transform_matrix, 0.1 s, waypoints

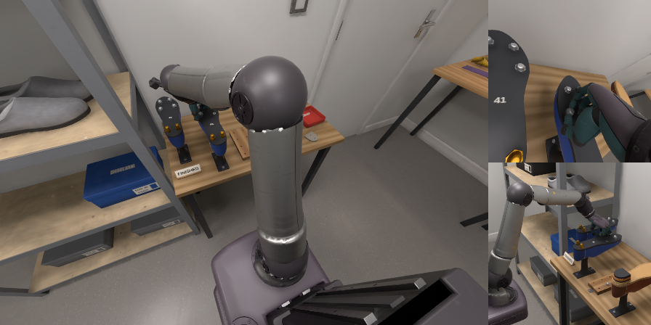R 607 42 168, -1 1 -100, 76 -65 -1, 5, tips 18 33 106, 19 61 107, 7 45 63, -10 43 56, -22 42 51. Base. Camera 10 124 626, 56 -25 -79, -40 -91 0
matrix: 0.653 0.758 -0.007 0.607 0.758 -0.652 0.012 0.042 0.004 -0.013 -1.000 0.168; gripper: 0.005; thumb: 0.018 0.033 0.106; index: 0.019 0.061 0.107; middle: 0.007 0.045 0.063; ring: -0.010 0.043 0.056; little: -0.022 0.042 0.051
base: 0.000 0.000 0.000

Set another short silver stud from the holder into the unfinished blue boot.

matrix: 0.917 0.400 0.007 0.605 0.400 -0.917 -0.005 0.043 0.005 0.008 -1.000 0.171; gripper: 0.000; thumb: 0.018 0.040 0.103; index: 0.020 0.051 0.103
